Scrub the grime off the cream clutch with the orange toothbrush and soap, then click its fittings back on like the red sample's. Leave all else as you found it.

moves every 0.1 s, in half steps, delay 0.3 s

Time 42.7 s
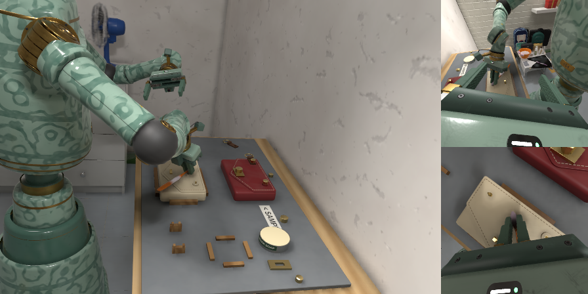C524 R491644514524587542587500450011e474579420 L462592544500531405404526509110e396600615

R502504480
R494504481
R487504485
R481504493
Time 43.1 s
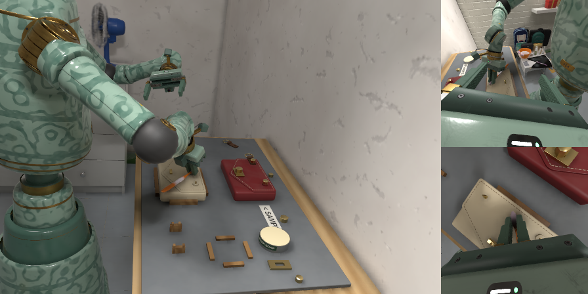C524 R494644513524587543587500450011e474578420 L462592544500531405404526509110e396600615

R480504504
R483504512
R491504518
R500504519
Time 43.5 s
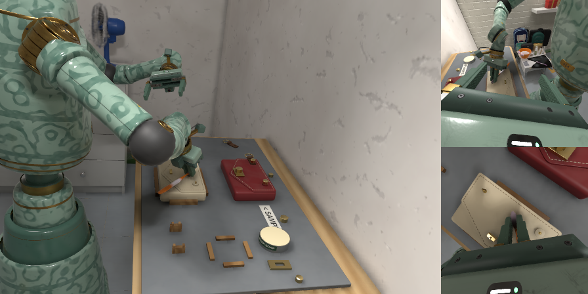C524 R491644510525587542586500450011e473577417 L462592544500531405404526509110e396600615

R509504516
R515502508
R509492501
R498480492
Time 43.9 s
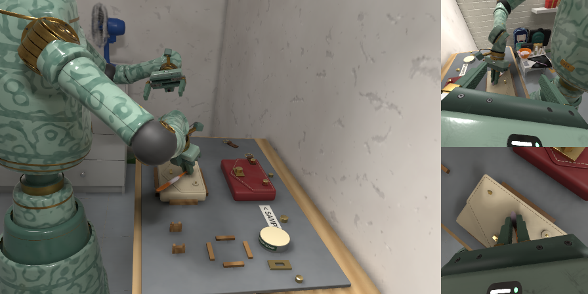C524 R490644514524587542587500450011e474579420 L462592544500531405404526509110e396600615

R478468478
R464468465
R461478462
R464488467
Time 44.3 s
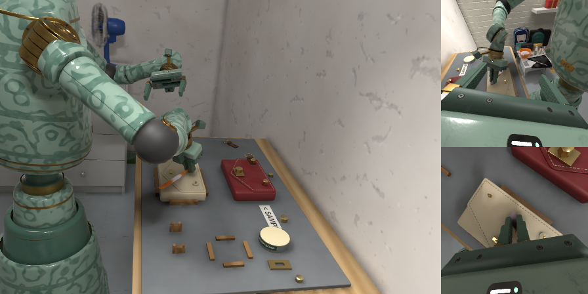C524 R491641513524587542587500450011e474578420 L462592544500531405404526509110e396600615

R477496480
hold
hold
hold
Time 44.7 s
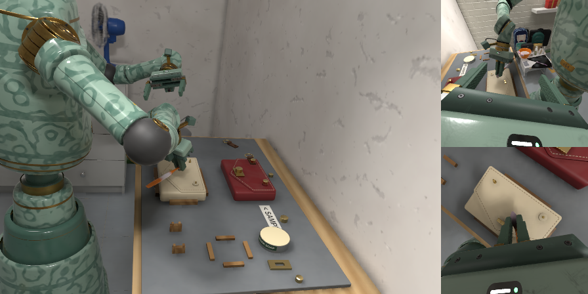C524 R483637506525587542587500450011e471575412 L462592544500531405404526509110e396600615

R502476479500490500500
R502456453500476500500
R503462436498466501500
R502480428499462503500
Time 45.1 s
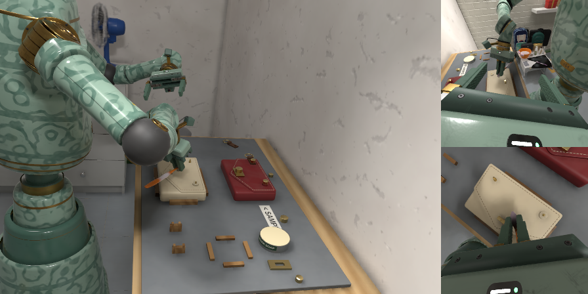C524 R483637505524587542587500451011e471575411 L462592544500531405404526509110e396600615

R503492425501462502500
R503496425500462500500
R503502424500462500500
R502510420501460502500
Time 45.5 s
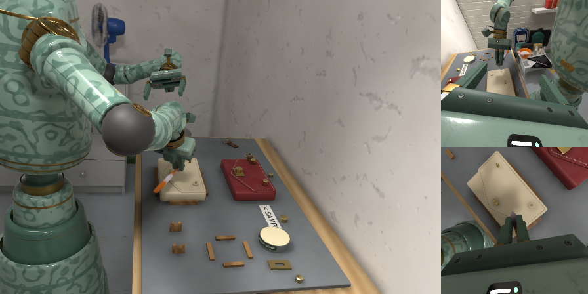C524 R483630491512588546596500474011e465564399 L462592544500531405404526509110e396600615

R502518420501462502500
R503524424500464500500
R501534439498472501500
R501540456498482501500
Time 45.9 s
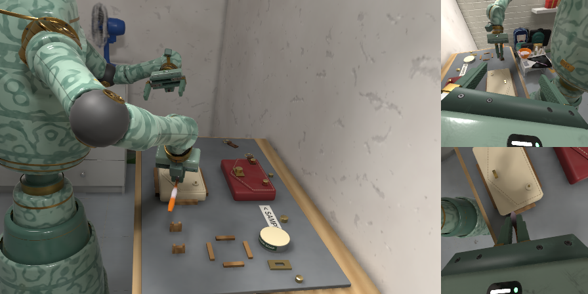C524 R484632474499587549600500502011e455556389 L462592544500531405404526509110e396600615

R499530477
R499516492
hold
hold
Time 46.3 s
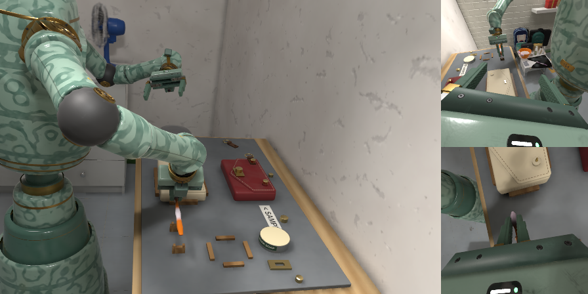C524 R484638463490587547598501518011e452555386 L462592544500531405404526509110e396600615

hold
hold
hold
R498516501
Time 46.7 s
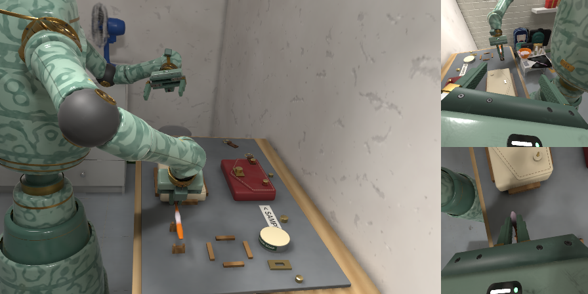C524 R484640462490588547598501519011e452555386 L462592544500531405404526509110e396600615

R498532501
R501538502
R500532500
R500524500
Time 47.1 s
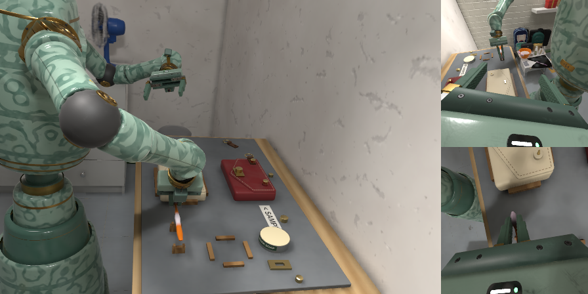C524 R484643462490588547598501519011e452556387 L462592544500531405404526509110e396600615

R497518499e508502506
R499514498
R500508500
hold
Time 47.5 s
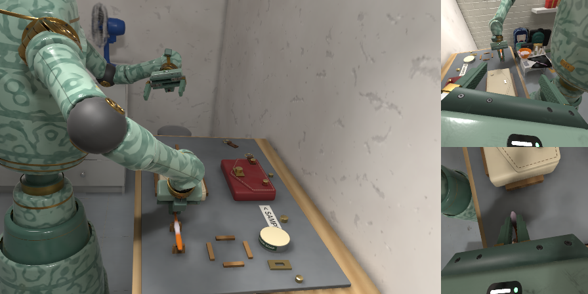C524 R484649462490588547598501519011e454559389 L462592544500531405404526509110e396600615

hold
R500500500500500500513
R502494499500502500500
R515472493500512500500
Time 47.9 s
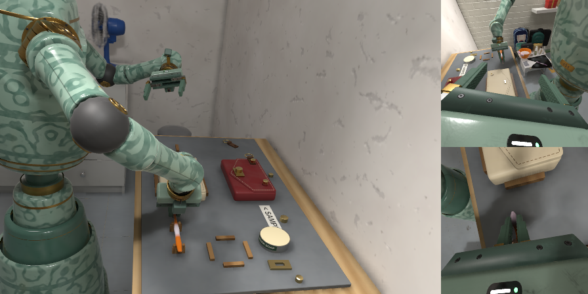C524 R484650462490588547598501519011e455559389 L462592544500531405404526509110e396600615

R531452486500522500500
R542452480502530499500
R548464478502534499506
R549474476500536500500
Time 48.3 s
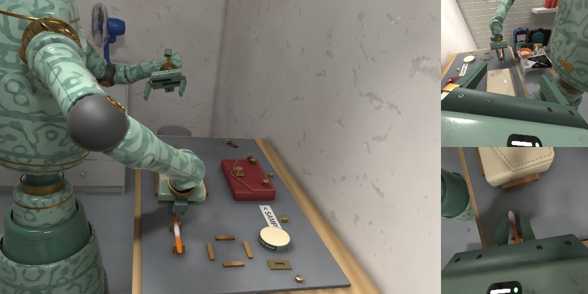C524 R486648462492588547599501515024e454558388 L462592544500531405404526509110e396600615

R551480475500536500504
R553484475502536499500
R553486475502536499503
R553488475500538500500
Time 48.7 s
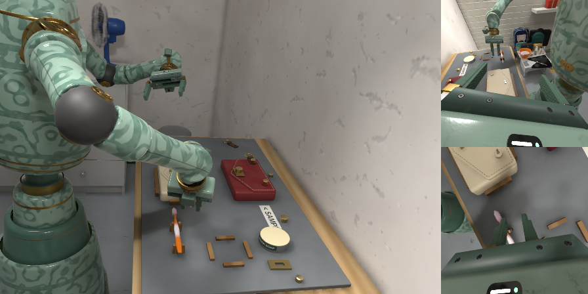C524 R497639456505588548599501488034e451554386 L462592544500531405404526509110e396600615

R551490475499536498504
R550492473499536498500
R552494473499536498503
R553494475499536498500
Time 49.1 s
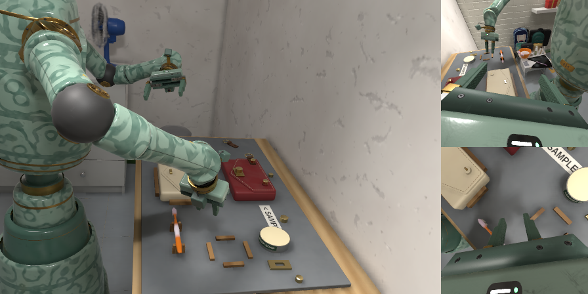C524 R508637451518587545592501461041e450553385 L462592544500531405404526509110e396600615

R553496475499536498504
R552498473500536500500
R552498473500536500503
R552498473499538498500
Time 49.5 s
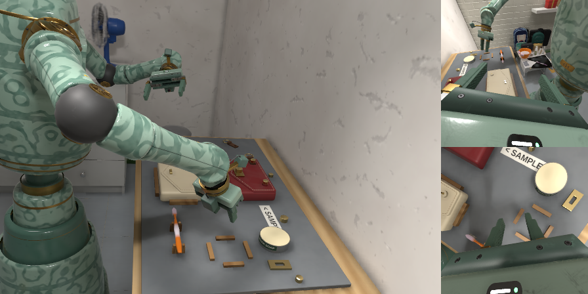C524 R520636445530587539579500438048e451553386 L462592544500531405404526509110e396600615

R552500473499538498504
R552502473499536498500
R554504470499536498500
R555506470499536498500e526506521
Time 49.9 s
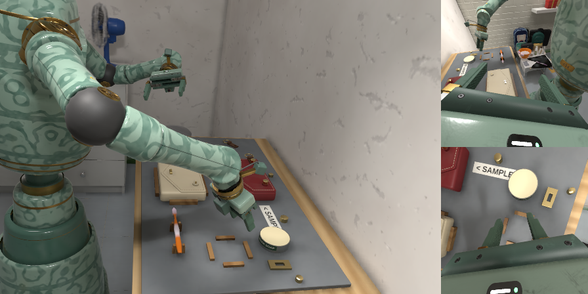C524 R531635439539587529559501419055e454555388 L462592544500531405404526509110e396600615

R555508470499536498500
R557510469499536498500
R555518470499534498500
R546528475497524499500
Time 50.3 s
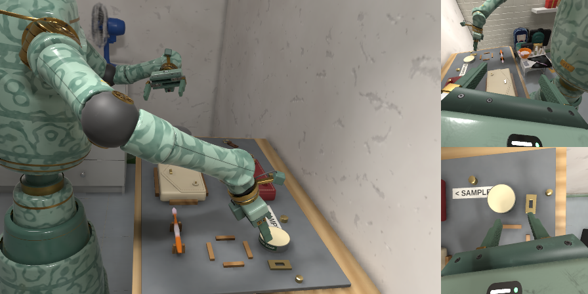C524 R541637433545587519538501408055e459557392 L462592544500531405404526509110e396600615

R534534481498514501500
R518526490
R505514496499502498500
hold
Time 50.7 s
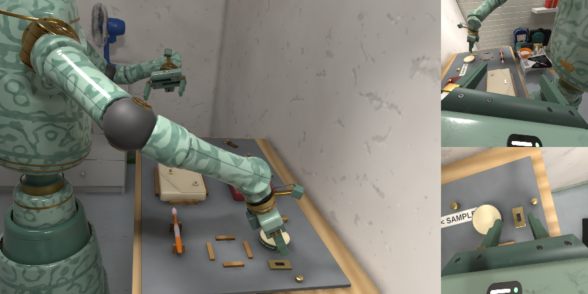C524 R554642427549587507515500401055e465561398 L462592544500531405404526509110e396600615

hold
hold
hold
hold
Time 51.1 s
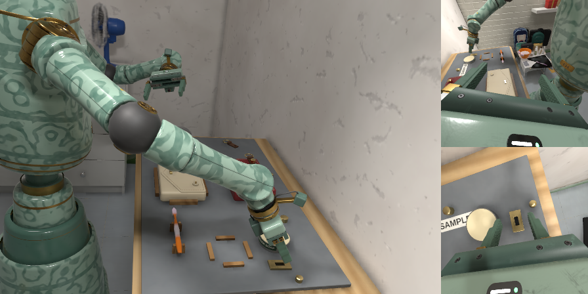C524 R555644426550587506513500401055e467563401 L462592544500531405404526509110e396600615

hold
hold
hold
hold
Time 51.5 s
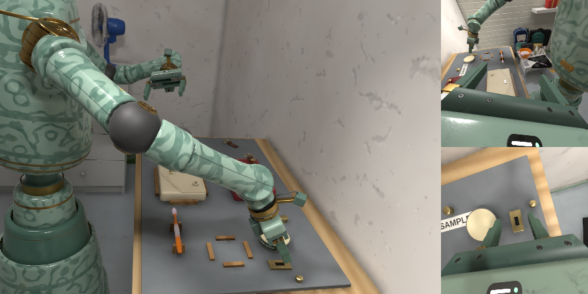C524 R555644426550587506513500401055e467563401 L462592544500531405404526509110e396600615

R500512500500500500489
R502526499
R500532500
R500532500
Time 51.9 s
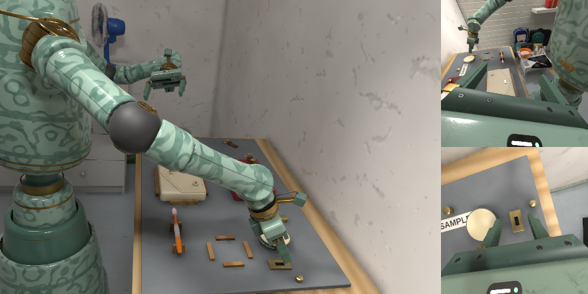C524 R555645426550586506513500401055e467563401 L462592544500531405404526509110e396600615

R500526500
R499520498
R499510498
R498506501
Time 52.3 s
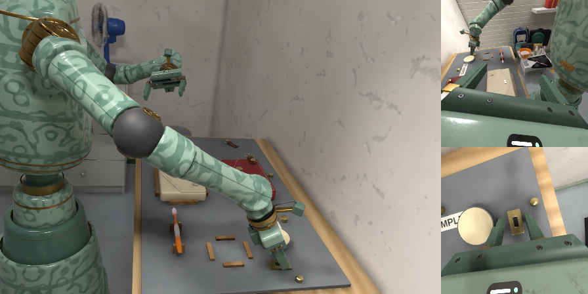C524 R556652426550587506513500401044e468567404 L462592544500531405404526509110e396600615

hold
hold
R500498500500500500460
R500498500500500500460
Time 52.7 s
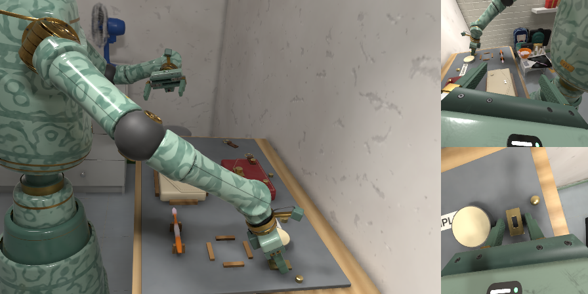C524 R556654426550587506513500401044e469569405 L462592544500531405404526509110e396600615

R500498500500500500461
hold
hold
hold
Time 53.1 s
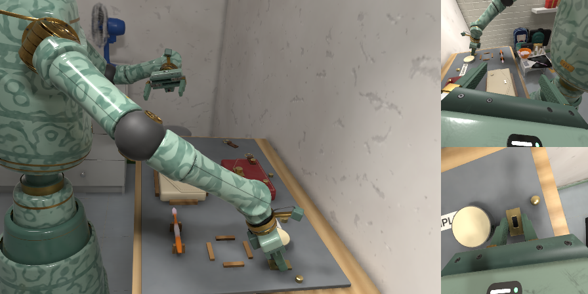C524 R556654426550587506513500401029e469569405 L462592544500531405404526509110e396600615

R485468513500492500500
R472438530500484500500
R456430546500474500500
R447444559501466502500
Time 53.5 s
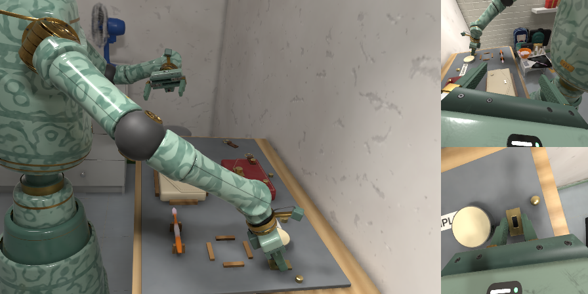C524 R555654426549587507513500401029e469569405 L462592544500531405404526509110e396600615

R441456565501462502500
R439466566503462501500
R439472566503460501500
R439476566501460502500
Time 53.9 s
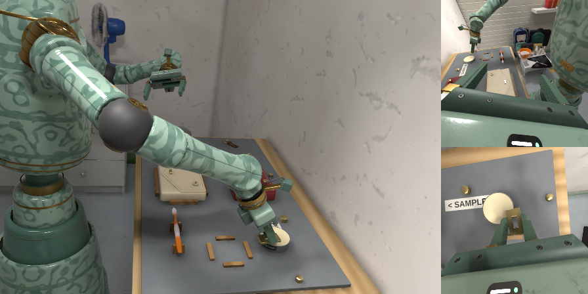C524 R546640436547587516533499406029e464561397 L462592544500531405404526509110e396600615

R438480568500462500500
R438484568502462499500
R437486566503462501500
R437486566501462502500e505492503
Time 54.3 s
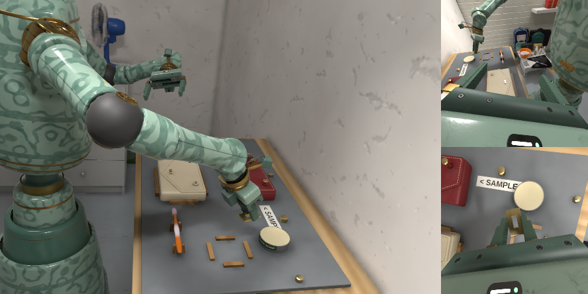C524 R534635450541587529558499419029e460558393 L462592544500531405404526509110e396600615

R437488566500462500500
R437490566500462500500
R437494564501462502500
R437494566501462502500
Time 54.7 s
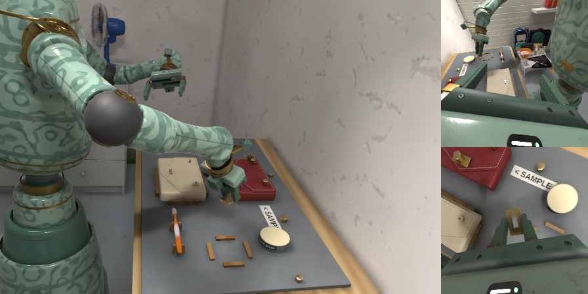C524 R521632465531587539579500438029e460556392 L462592544500531405404526509110e396600615

R435496567500462500500
R435498567500462500500
R435500567501462502500
R434500569501462502500e530508535
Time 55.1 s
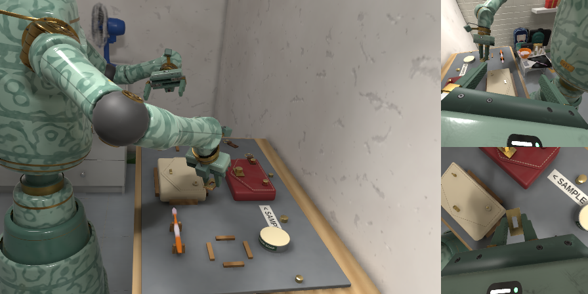C524 R507631479519587546593500463029e462557394 L462592544500531405404526509110e396600615

R433502567500464500500e532508540
R432506570502464499500e534514546
R430512571502464499500
R433516567500468500500
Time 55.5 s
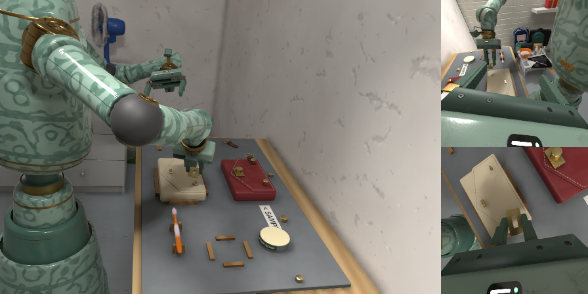C524 R493631494505587549600500490029e468560401 L462592544500531405404526509110e396600615

R446522555500478500500
R460528540501486502500
R479522519
R494512506
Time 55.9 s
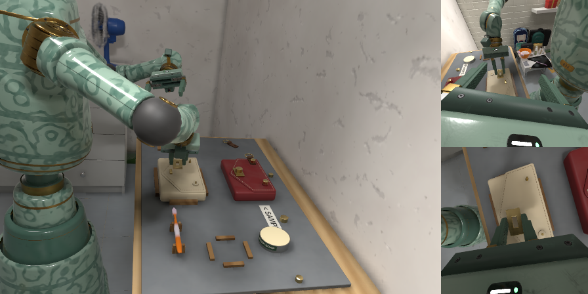C524 R479634509493587549599499515029e475564412 L462592544500531405404526509110e396600615

hold
hold
hold
hold
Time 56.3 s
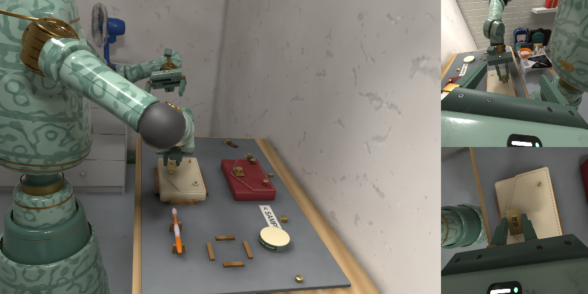C524 R476638513490587549598500519029e477568417 L462592544500531405404526509110e396600615

hold
R497504499
R498510501
R498514501
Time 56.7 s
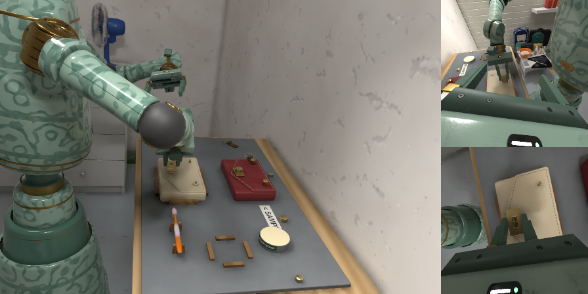C524 R476638513490587549598500519029e477568417 L462592544500531405404526509110e396600615

R498514501
R498514501
R500514500499500498500
R500512500
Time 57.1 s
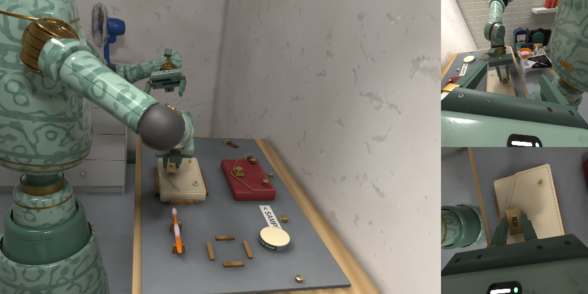C524 R476640513490587549598500519029e477569418 L462592544500531405404526509110e396600615

R499508498
R499504498
hold
hold
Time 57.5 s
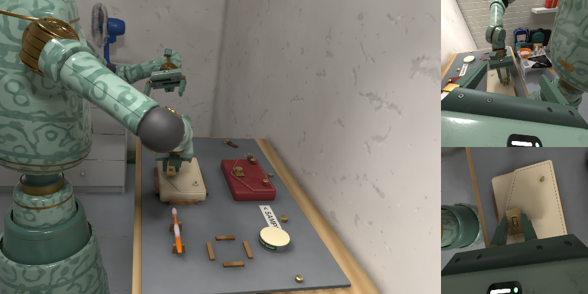C524 R475644513491587549598500519029e477570418 L462592544500531405404526509110e396600615

R500498500500500500510
R504496499500502500500
R524480490500510500500
R546462481502522499500
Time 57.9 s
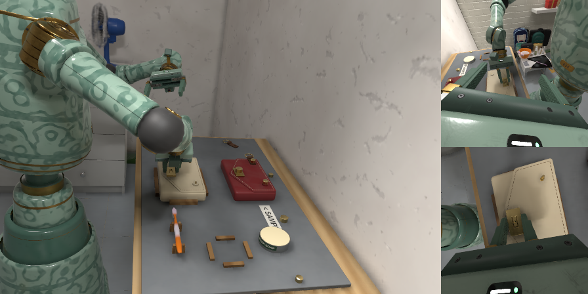C524 R475644513491587549598500519029e477571418 L462592544500531405404526509110e396600615

R565464475502530499500
R576474469500534500503
R580482468500536500500
R580486468502536499500
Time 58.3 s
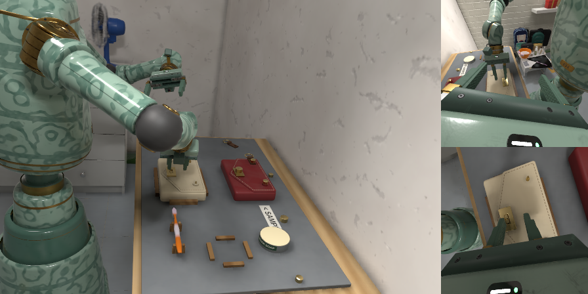C524 R482639510497586550600499508039e476568415 L462592544500531405404526509110e396600615

R578490469502536499500e493488485
R579492466502536499500e497490490
R580494468502536499500e498494494
R580496468502536499504
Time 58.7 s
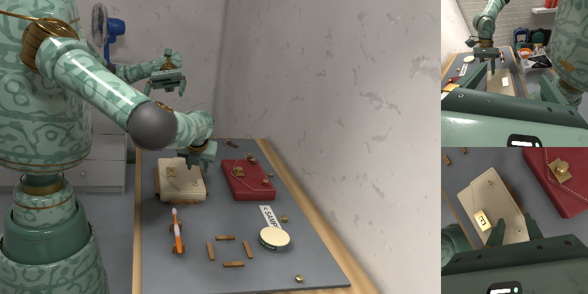C524 R500635503510586550598500481042e474566410 L462592544500531405404526509110e396600615

R582496468501538497500
R581498466499538498500
R581498466499536498500
R581500466501534497503
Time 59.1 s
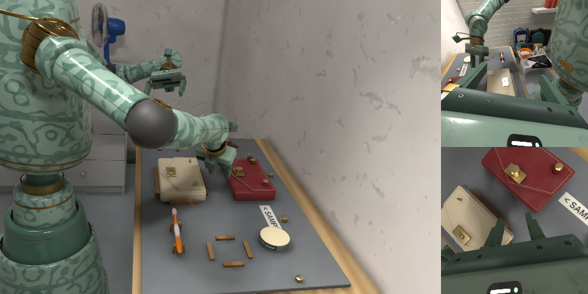C524 R517634496523585547590501456046e473564409 L462592544500531405404526509110e396600615

R583502465501536497500
R583506465501536497500
R585508464501536497500
R587510464499536498500
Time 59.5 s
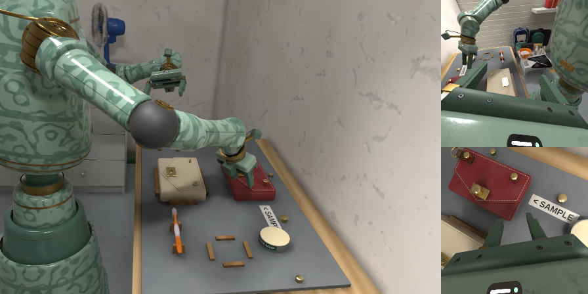C524 R535634488535585540575500433049e474565411 L462592544500531405404526509110e396600615

R589514463499534498500
R585520464499532498500
R562530472499522498500
R543534482499512498500
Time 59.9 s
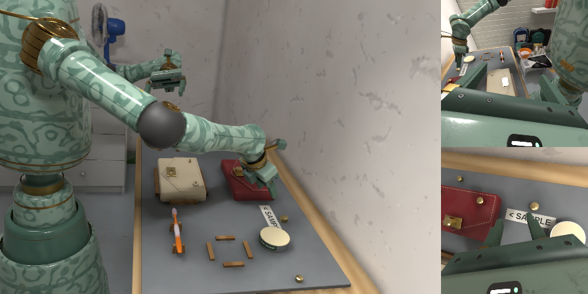C524 R553636480545584530554501416049e477567416 L462592544500531405404526509110e396600615

R522526491
R508512498
R500504500499500498500
hold
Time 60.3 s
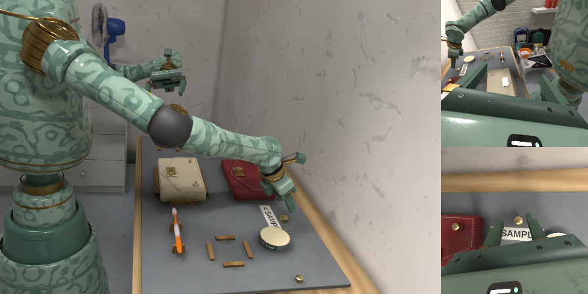C524 R566643475549584523542501409049e480571427 L462592544500531405404526509110e396600615

hold
hold
hold
R499512498500500500488
